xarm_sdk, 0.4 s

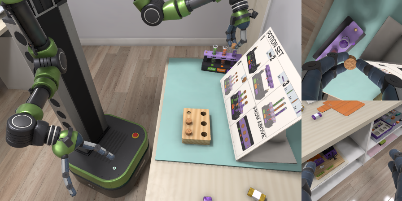R 401 -419 90, 76 -20 -62, -26 -97 0, 126, tips 0 -75 146, 12 74 147, -12 74 147. L 656 308 163, 0 0 -100, 72 -69 0, 12, tips 0 15 144, 12 -14 146, -12 -15 146. Base. Camera 753 -617 705, -37 61 -70, 89 44 -8
right.set_servo_cartesian([401.4, -418.7, 89.9, 180.0, -51.8, -14.9])
right.set_gripper_position(850)
right.move_thumb(0.0, -74.9, 145.6)
right.move_index(11.5, 73.7, 146.7)
right.move_middle(-11.5, 73.7, 146.7)
left.set_servo_cartesian([656.3, 308.1, 163.1, 179.9, 0.2, 46.4])
left.set_gripper_position(82)
left.move_thumb(0.0, 14.9, 144.2)
left.move_index(11.5, -13.9, 146.0)
left.move_middle(-11.5, -14.9, 146.1)
base.move(0.0, 0.0, 0.0)

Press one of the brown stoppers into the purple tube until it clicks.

right.set_servo_cartesian([401.4, -418.9, 89.7, 180.1, -51.8, -15.0])
right.move_index(11.5, 73.6, 146.8)
right.move_middle(-11.5, 73.6, 146.8)
left.set_servo_cartesian([663.3, 337.5, 169.0, 180.0, 0.0, 51.5])
left.set_gripper_position(0)
left.move_thumb(0.0, -1.5, 136.6)
left.move_index(11.5, -0.3, 140.0)
left.move_middle(-11.5, 0.0, 139.9)
